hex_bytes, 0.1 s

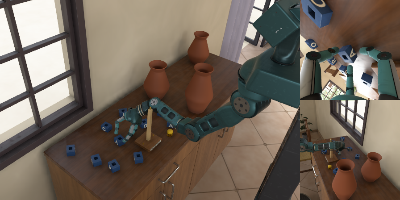R -88 1061 1047, -44 82 -37, 87 29 -40, 62, tips 0 -41 153, 32 19 152, -35 20 153. Base. Camera 1094, 3 61 79, 100 -5 0

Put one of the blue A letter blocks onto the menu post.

81280981B800800800B1A80083D8007C27DF7FF8367E5800800800800
